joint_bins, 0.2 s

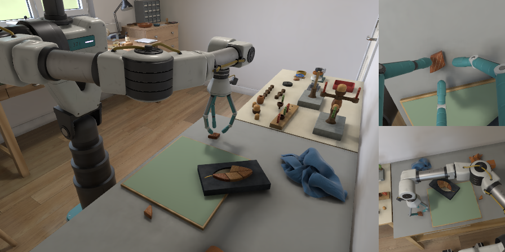R joints 93 -14 -93 71 -92 88 -50, 416 275 43, 0 -1 -100, 70 -71 1, 39, tips 0 -26 200, 22 13 200, -23 13 199. Torso joints 282. Camera 754 -455 515, -46 73 -50, 85 53 0

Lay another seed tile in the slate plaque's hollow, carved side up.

127 127 127 128 127 126 116 57 128 128 128 128 128 128 128 128 128 128
